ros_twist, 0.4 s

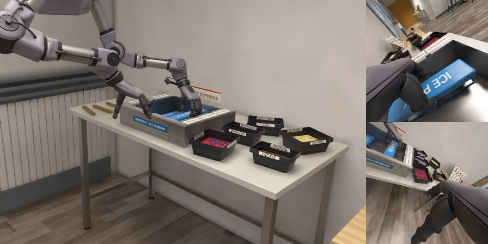R 269 -281 1014, 0 -1 -100, 97 25 0, 96, tips 15 -12 123, 26 105 124, 5 106 125, -16 106 122, -40 102 103. L 510 149 885, -7 -7 -100, -66 75 0, 46, tips 15 -15 124, 23 -76 125, 5 -76 125, -13 -75 121, -36 -85 110. Base. Camera 356 -1599 1427, 7 95 -31, 100 -6 4

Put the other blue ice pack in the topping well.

right_twist: {linear: {x: 0.000, y: 0.000, z: 0.000}, angular: {x: 0.00, y: 0.00, z: 0.00}}
right_gripper: {position: 0.096}
right_thumb: {thumb_x: 0.000, thumb_y: 0.000, thumb_z: 0.000}
right_index: {index_x: 0.000, index_y: 0.000, index_z: 0.000}
right_middle: {middle_x: 0.000, middle_y: 0.000, middle_z: 0.000}
right_ring: {ring_x: 0.000, ring_y: 0.000, ring_z: 0.000}
right_little: {little_x: 0.000, little_y: 0.000, little_z: 0.000}
left_twist: {linear: {x: 0.015, y: -0.020, z: -0.067}, angular: {x: 0.01, y: 0.00, z: -0.01}}
left_gripper: {position: 0.031}
left_thumb: {thumb_x: 0.000, thumb_y: 0.000, thumb_z: 0.000}
left_index: {index_x: 0.000, index_y: 0.000, index_z: 0.000}
left_middle: {middle_x: 0.000, middle_y: 0.000, middle_z: 0.000}
left_ring: {ring_x: 0.000, ring_y: 0.000, ring_z: 0.000}
left_little: {little_x: 0.000, little_y: 0.000, little_z: 0.000}
cmd_vel: {linear: {x: 0.000, y: 0.000}, angular: {z: 0.000}}
